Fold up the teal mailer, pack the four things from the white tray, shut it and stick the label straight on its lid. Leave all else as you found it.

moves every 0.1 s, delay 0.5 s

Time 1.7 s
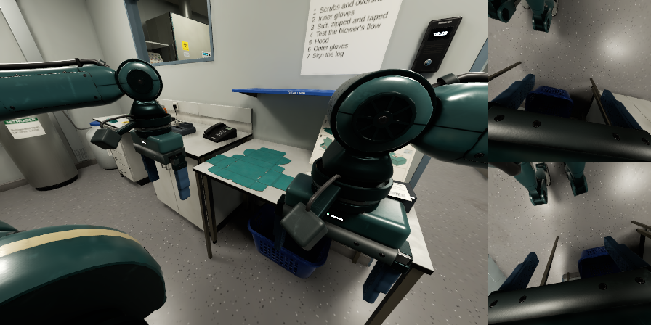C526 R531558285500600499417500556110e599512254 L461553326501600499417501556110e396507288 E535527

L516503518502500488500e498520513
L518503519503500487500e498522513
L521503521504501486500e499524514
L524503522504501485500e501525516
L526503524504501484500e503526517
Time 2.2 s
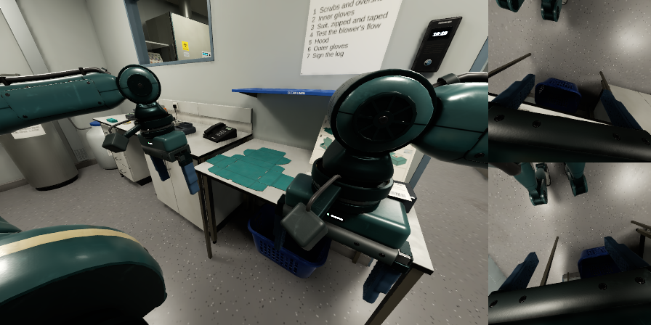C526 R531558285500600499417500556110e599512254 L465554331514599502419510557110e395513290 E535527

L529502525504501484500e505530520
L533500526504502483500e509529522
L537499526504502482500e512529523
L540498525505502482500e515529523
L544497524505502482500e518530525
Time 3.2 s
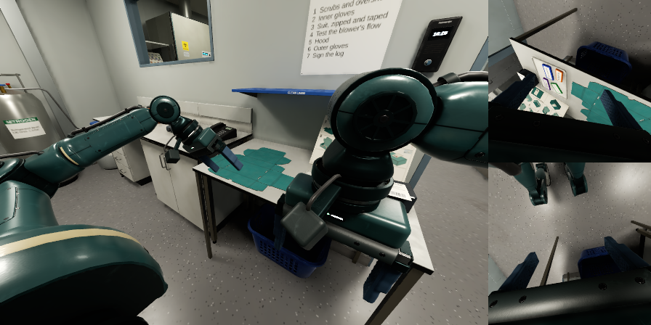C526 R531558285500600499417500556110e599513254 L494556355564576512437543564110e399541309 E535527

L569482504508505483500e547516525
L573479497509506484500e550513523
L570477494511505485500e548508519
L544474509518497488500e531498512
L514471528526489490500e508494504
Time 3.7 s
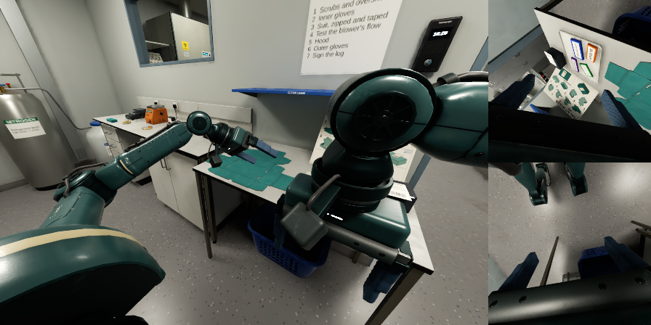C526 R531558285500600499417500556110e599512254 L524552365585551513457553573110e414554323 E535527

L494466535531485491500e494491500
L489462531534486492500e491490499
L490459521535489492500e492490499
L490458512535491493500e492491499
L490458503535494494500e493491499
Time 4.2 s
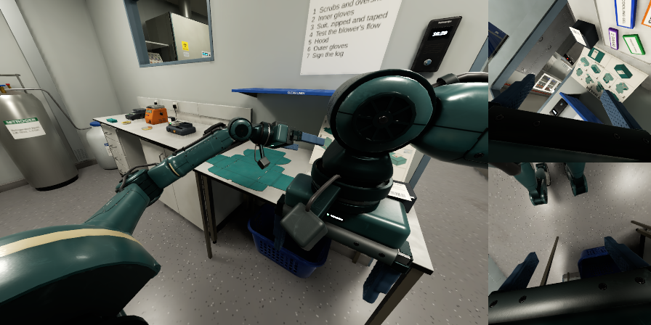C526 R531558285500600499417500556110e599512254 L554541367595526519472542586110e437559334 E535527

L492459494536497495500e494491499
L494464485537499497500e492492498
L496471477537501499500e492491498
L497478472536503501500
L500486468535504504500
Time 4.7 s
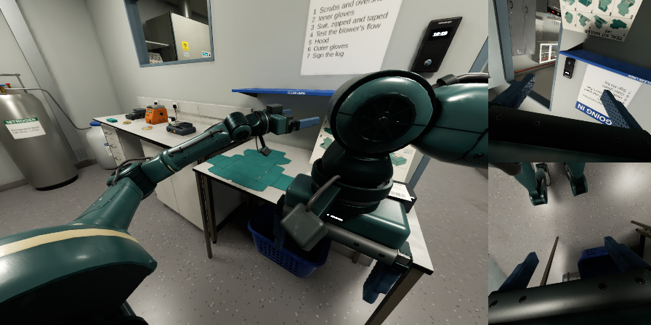C526 R531558285500600499417500556110e599512254 L550520379590492543456491589110e434554334 E535527

L503494465535506506500
L512503458534510508500e500491500
L520513453533513510500e509493504
L524524452531514513500e512494505
L521532457530514516500e513492505
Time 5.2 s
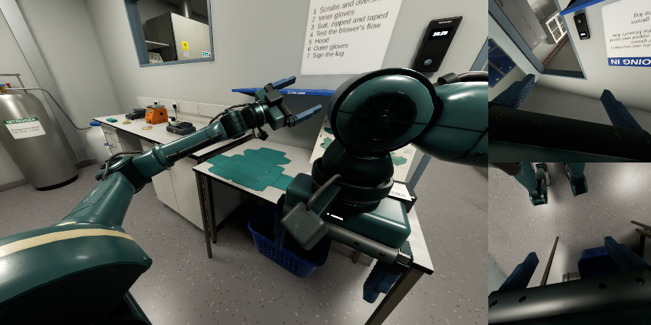C526 R531558285500600499417500556110e599512254 L547504369590466527458439567110e430549333 E535527

L517538463530512518500e511491505
L513544470529511519500e510491504
L510547478528509520500e512491504
L506549487526508521500e510490503
L502550495525506521500e511491503
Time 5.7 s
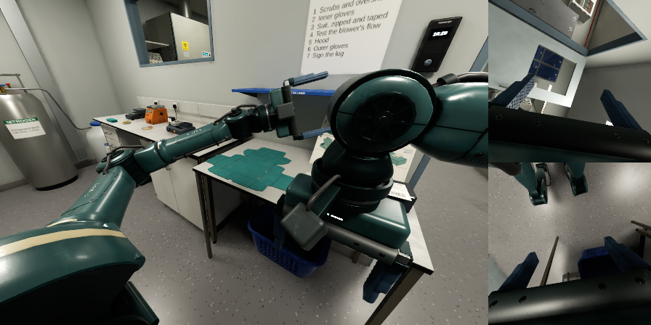C526 R531558285500600499417500556110e599512254 L555508349597475493478407531110e432545334 E535527

L498547502525504521500e508490502
L495544509524502521500e509490502
L493540515523500520500e510492502
L491535520522499520500e507490501
L488530523521497519500e508490501
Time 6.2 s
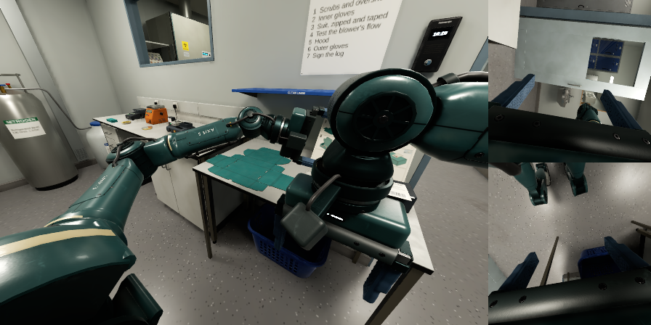C526 R531558285500600499417500556110e599512254 L561531334594519472514403482110e437541336 E535527

L487524525519496517500e508492501
L486520526518496516500
L486515527517495515500
L486510526516495513500
L487507525515494512500
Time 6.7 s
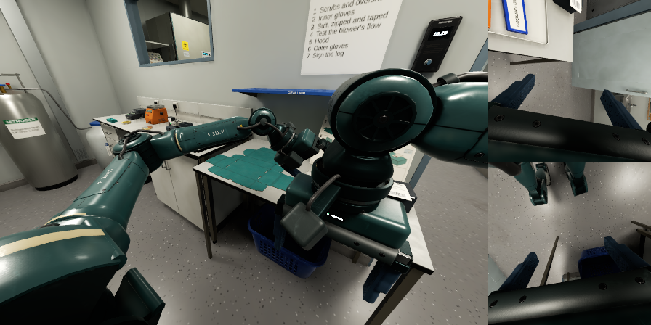C526 R531558285500600499417500556110e599512254 L558554341576564489548433442110e442536337 E535527

L487505524514494511500e504495500
L488501521512495509500e504496500
L489500519511495508500e503497500
L491499516510496507500e503497500
L493498513508496505500
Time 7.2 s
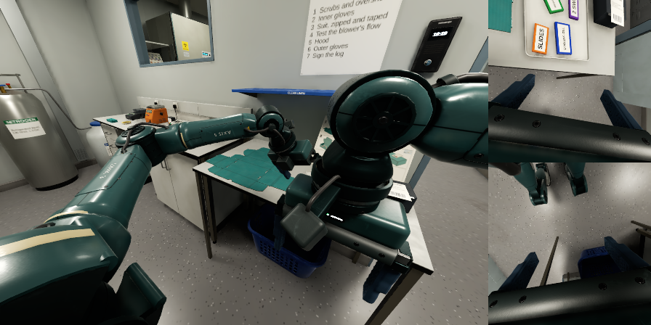C526 R531558285500600499417500556110e599512254 L550563354556581517566469432110e445532337 E535527

L494498511506497504500
L495498508504498503500
L496499505503499502500
hold
hold
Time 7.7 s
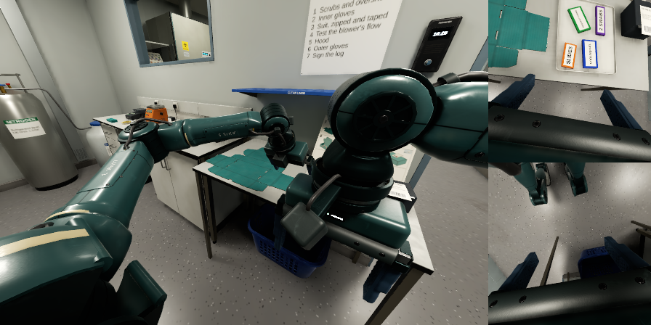C526 R531558285500600499417500556110e599512254 L544563364541583538575493434110e447529337 E535527

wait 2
R500500502501500500500
R500501506502499501500
R501502511504499502500
R502503516506498503500
R503503520509498504500
R504503525511497504500
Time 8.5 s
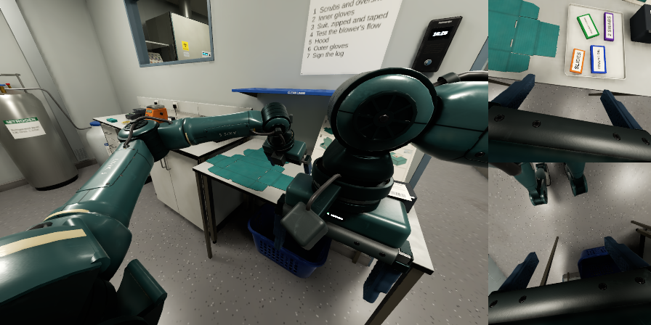C526 R531558285500600499417500556110e599512254 L543563367537582544577500436110e447528337 E535527

R506502530513496504500
R508502534515495504500
R511501538517495503500
R514499541519494502500
R517497544521493501500
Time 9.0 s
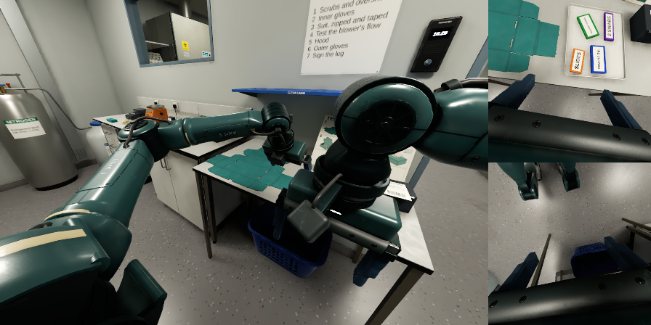C526 R531559291495600508416492554110e601514254 L543563367537582544577500436110e447528337 E535527

R521496545523492499500
R524494546524491496500
R528492545526491494500
R532490543527491491500
R535489540528490487500
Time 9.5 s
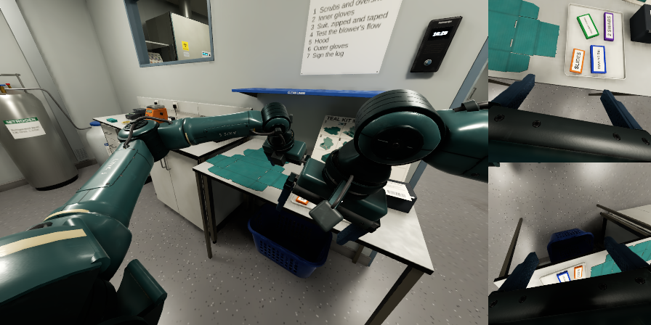C526 R535560307488594531413475543110e606520252 L543563367537582544577500436110e447528337 E535527

R536488536528489483500e515522486
R537488531529489480500e515523484
R534485525529489478500e515523482
R523476516531487480500e513519482
R506464505531485487500e513513480
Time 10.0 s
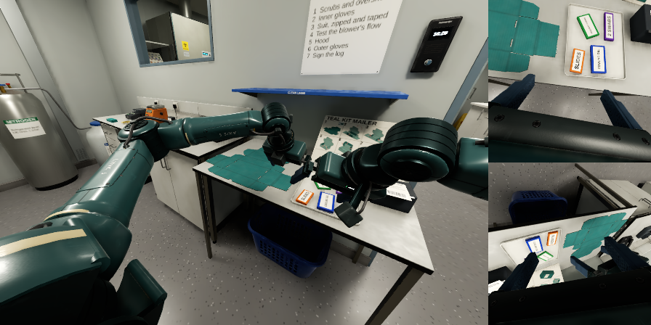C526 R548556333484571568406467513110e614529247 L543563367537582544577500436110e447528337 E535527

R491458493530482491500e512509480 L500500500
R483458484529479490500e510506481 Le500500500
R482461480528478484500e508503484
R482468478527480477500e506498487
R483475478526483471500e504493490
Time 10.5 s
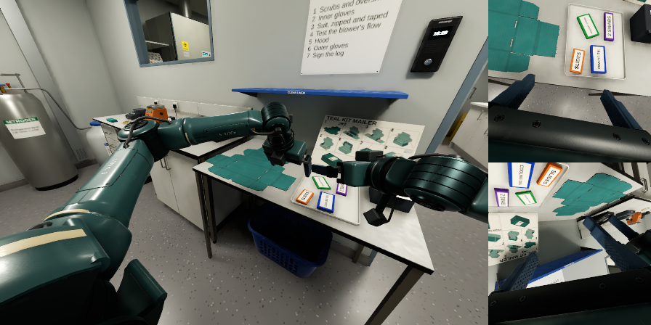C526 R564548348484533593402501482110e621539239 L543562367537582544577500436110e447528337 E535527

R483488477523484468500e504493491
R486499477520485466500
R489511477517486464500
R494520479514487463500e503494491
R500528482511488462500e503495491
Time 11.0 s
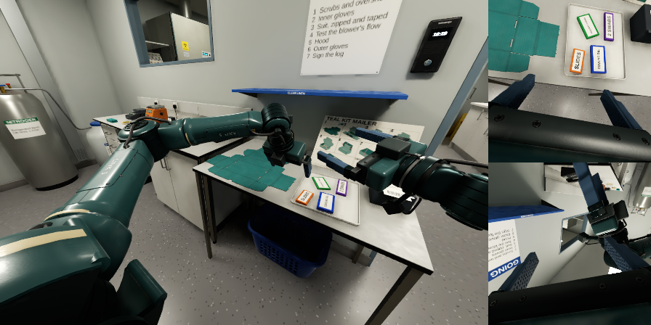C526 R558529340453493588418540459110e626541230 L543563367537582544577500436110e447528337 E535527

R510535485507490461500e503494490
R518539486505492461500e502493491
R526540489502494462500e502493491
R534539491500496463500e502494491
R541537492499498464500e502495491
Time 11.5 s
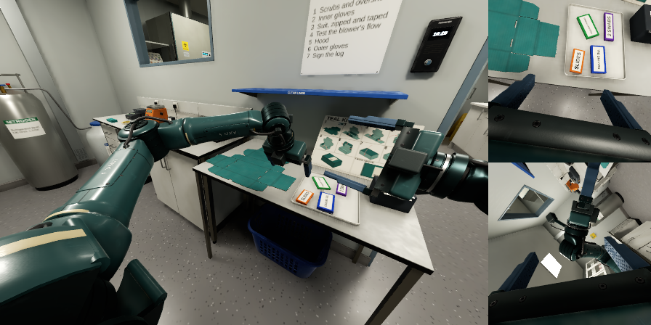C526 R552530328428502569470590467110e628536225 L543563367537582544577500436110e447528337 E535527

R547533493498500465500e502493490
R551528493497502467500e501494493
R553522493496503469500e501495493
R555517493495505471500e501496493
R554512492495506473500e500494495
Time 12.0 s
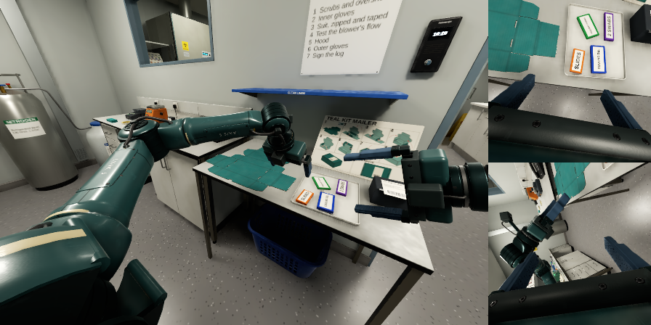C526 R562549322435545561538589475110e629533220 L543563367537582544577500436110e447528337 E535527

R551508491495506476500e501496493
R548503491496506478500e501498494
R544500491496507480500e500497497
R539498491496507483500e500497497
R534497491497507486500e500497497
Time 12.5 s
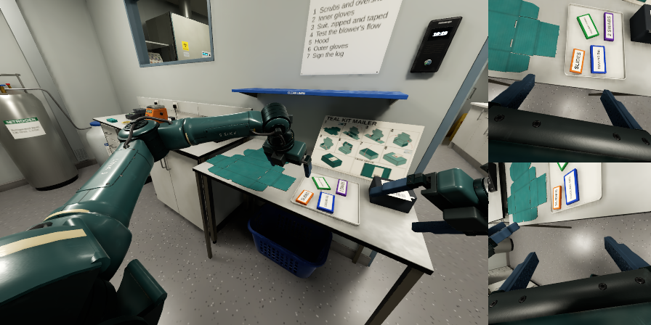C526 R589563318472576559580552470110e630531215 L543563367537582544577500436110e447528337 E535527

R529496491497506488500e500497497
R523496492498504490500e500498498
R518497494498503492500e500499499
R512498496499503495500e500500499
R506499498
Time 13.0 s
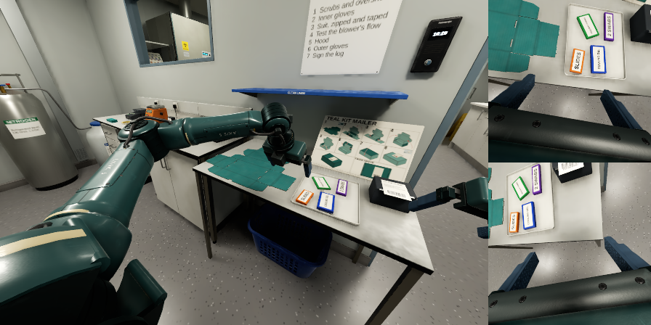C526 R613564314510583554589517458110e630529213 L543563367537582544577500436110e447528337 E535527

R501499500500500499500
R500500500
hold
hold
hold
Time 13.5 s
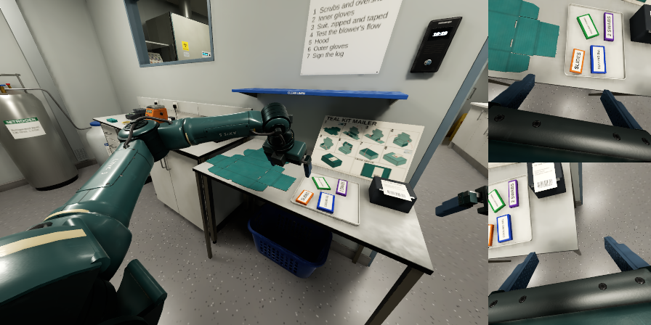C526 R625563311527582550587501451110e630529211 L543563367537582544577500436110e447528337 E535527

B501502500
B503505501
B506509502
B508512502
B510515503
B512518503
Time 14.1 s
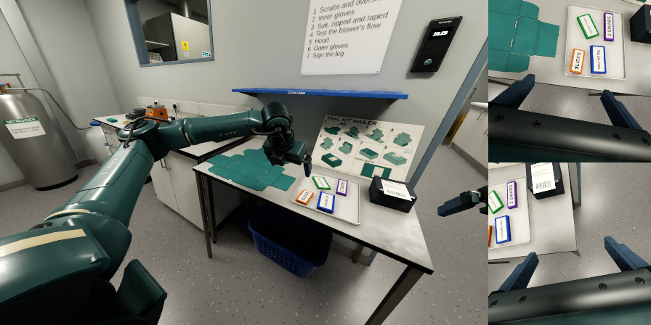C526 R625562310528582550587500451110e630529211 L543562367537582544577500436110e447528337 E535527

B514521504
B515524504
B517526505
B519529506
B520531506
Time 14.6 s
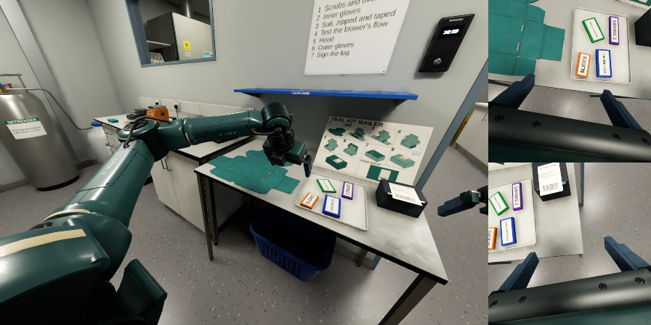C526 R625562310528582550587500451110e631529210 L543562367537582544577500436110e448528336 E535527

R500500501 B521533506
B523535507
B524537507
B525539507
B525540507
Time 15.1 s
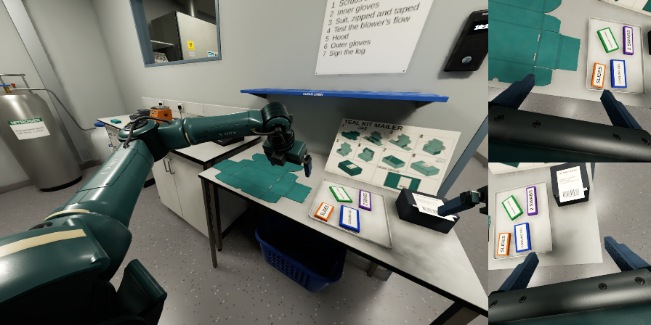C526 R625562310528582550587500451110e631529209 L543562367537582544577500436110e448528336 E535527

B526540508
B527541508
B527541508
B527542508
B527541508
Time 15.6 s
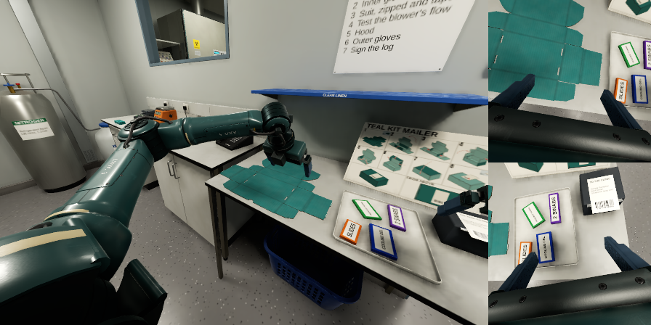C526 R625562311528582550587500451110e631529209 L543562367537582544577500436110e449528335 E535527

B527541508
B526540508
B525540507
B524539507
B524537507
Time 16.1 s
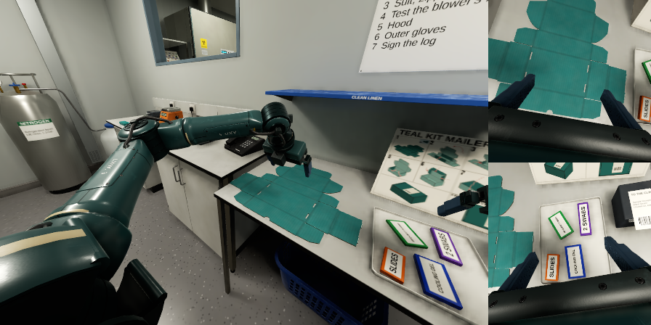C526 R625562311528582550587500451110e631529208 L543562367537582544577500436110e449528335 E535527

B523535507
B522533506
B520531506
B519529506
B517527505
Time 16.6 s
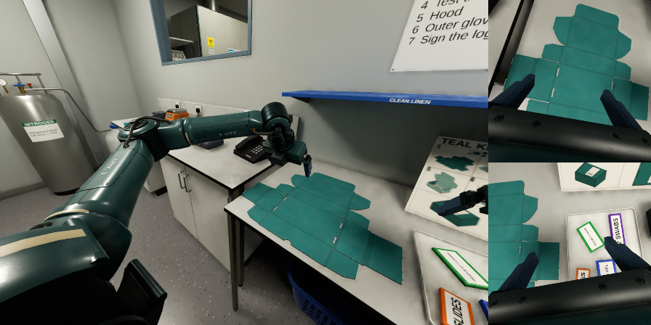C526 R625562311528582550587500451110e631529209 L543562367537582544577500436110e449528335 E535527

B515524504
B513521504
B512517504
B510514503
B508512502
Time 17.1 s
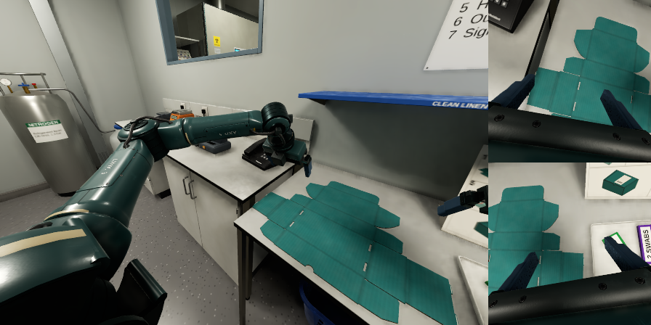C526 R625562311528582550587500451110e631529209 L543562367537582544577500436110e448528336 E535527

B506509501
B503505501
hold
hold
hold
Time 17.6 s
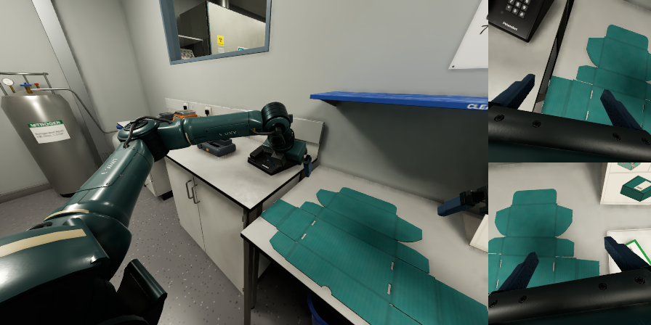C526 R625562310528582550587500451110e631529210 L543562367537582544577500436110e448528336 E535527

hold
E497501
E480507
E451519
E416532
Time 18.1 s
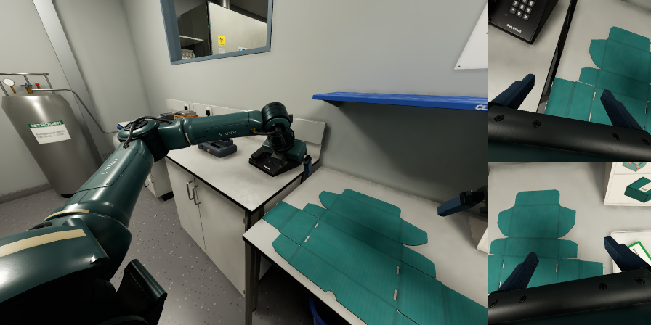C526 R625562311528582550587500451110e630529211 L543562367537582544577500436110e447528337 E535527

E385543
E367550
E364551
E378546
E406535
E443522
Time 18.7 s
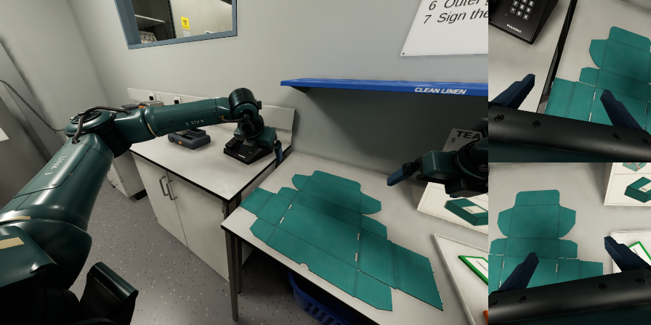C529 R611561328520582554594500465110e631527231 L520561372530582549586500449110e431527328 E526530

hold
hold
hold
hold
hold
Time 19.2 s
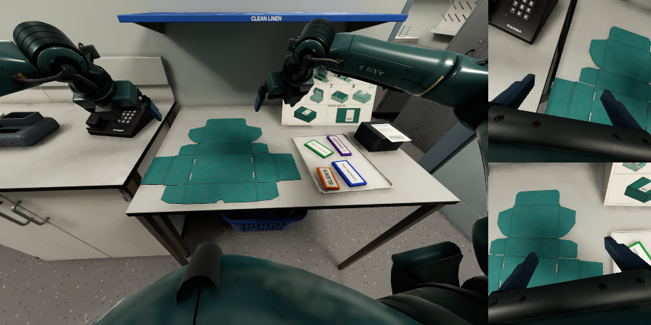C543 R528555374484582555596500528110e603522309 L429555354494582557599500511110e385521265 E489544

hold
R503513501501502500460 L500513506499501500460
R507526502501505500460 L500526512499501500460
R510538502501507501460 L499537517498502500460
R511541502502507501460 L499540519499502500460
R512545502503508501460 L499543520499502500460
R512545503503508500460 L500544520498502500460
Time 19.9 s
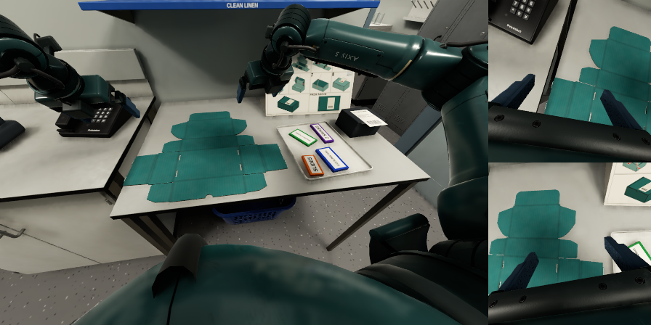C546 R513555376478582553593500538110e594521319 L418555347489582556598500520110e382520254 E483546

R511543503502508500500e502516500 L499543520498502500500
R510539502502507501500e501513500 L499539518499502500500
R509533501502506501500 L499532515499502500500
R508526501501505500500 L500526511
R504515501 L500515507
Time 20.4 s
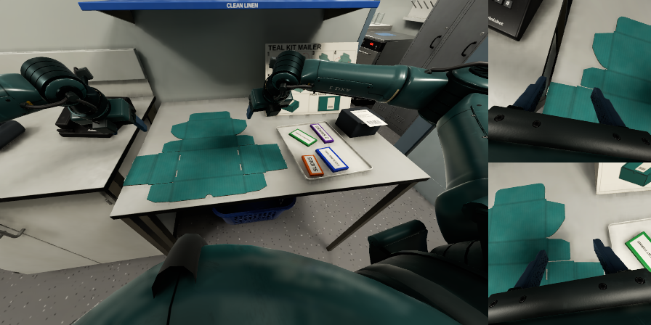C546 R518573377484580558596500527071e598529318 L418573355491583554599500517071e384528260 E483546

R501506500500501500500
hold
hold
R500507500 L500507499
R500514499 L500514498
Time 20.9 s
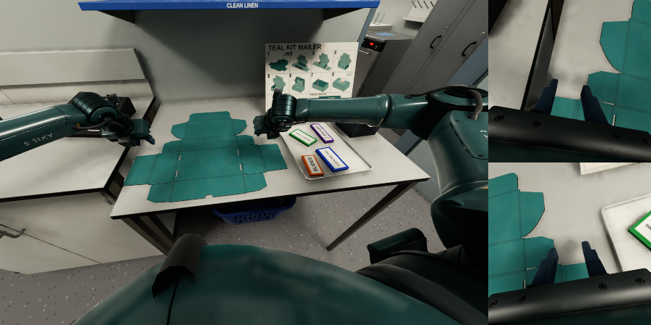C546 R523592378490578562599500515040e598536318 L417591364492585552599501514040e389536267 E483546

R500519499 L500519498e501505501
R500516499 L500517499
R500510499 L500511499
hold
hold
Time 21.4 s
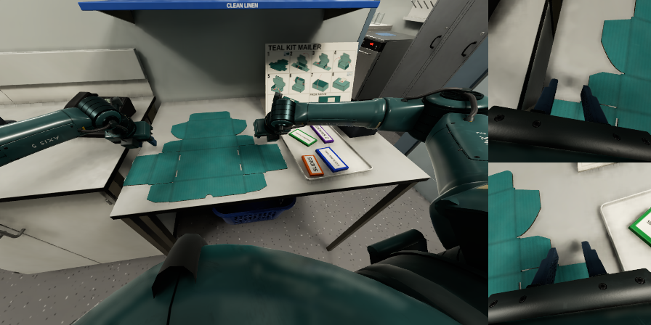C546 R524594378491577563599500514040e598537318 L417593364492585552599501514040e389537268 E483546

R501502495 L501501495
R502501490 L502501490
R503501483498500500500 L503501485499501500500
R504501479497500500500 L504501480
R506501470494501499500 L506501472
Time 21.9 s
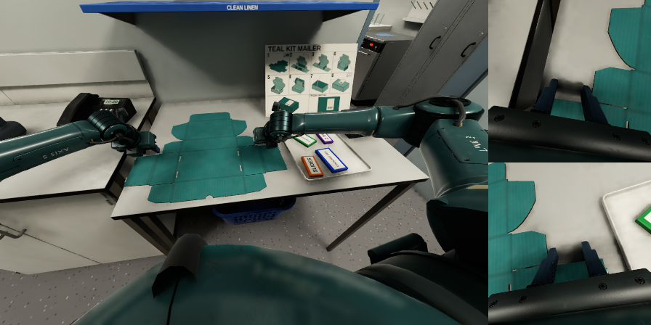C545 R524600378491577563599500514040e597540318 L417601364492585553599501514040e389540268 E483546

R508502463493501499500 L508500465
R508502464493500499500 L508500466
R506501472495500499500e507496495 L506501474
R503501485 L503501486e496495494
R501501494498500500500 L501501495e499495499
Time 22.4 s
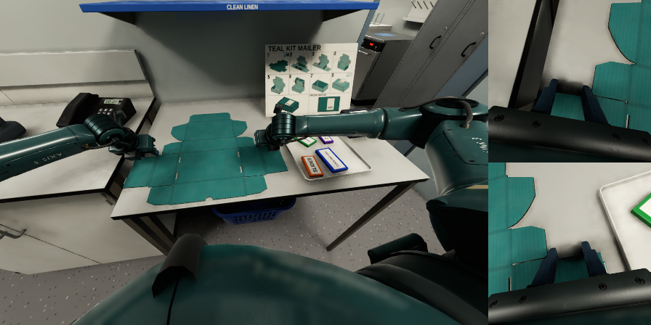C545 R525600372491578562599500514040e600540317 L418601358493585553599501513039e387540264 E483546

R500500499499500500500 Le500499500
hold
hold
R500501501
hold
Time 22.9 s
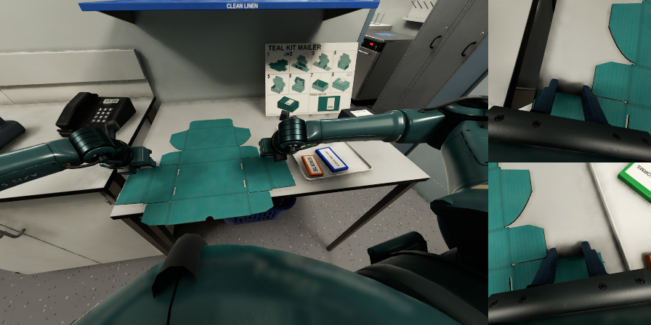C545 R528600358493583555599500513040e605538314 L421600345493585553599500513040e381539256 E483546

R500496501 L500492500500501501500
R500487501 L500477499501502501500
R499479501498499502500 L501467494505506504500
R497476502495497506500 L503470486512514509500
R496480505492496510500 L504479480516520512500
R495486507490495513500 L505488476518523514500
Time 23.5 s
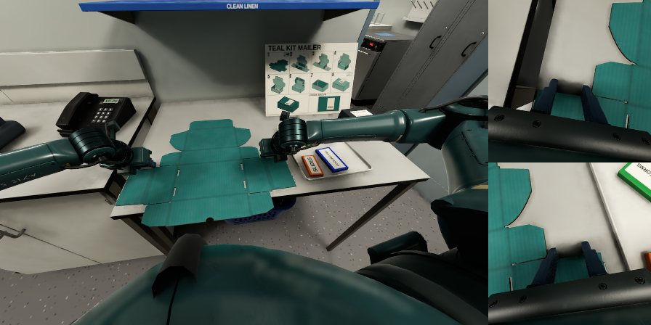C545 R528600358493583555599500513040e605538314 L422600344493585552599500513039e381538256 E483546

R494492507489494515500 L506492476519524514500
R494495507489493516500 L506493476519524514500
R495496506490494514500 L505494478516520512500
R497498504493496511500 L505495483512515509500
R497498503495497508500 L504497488509511507500
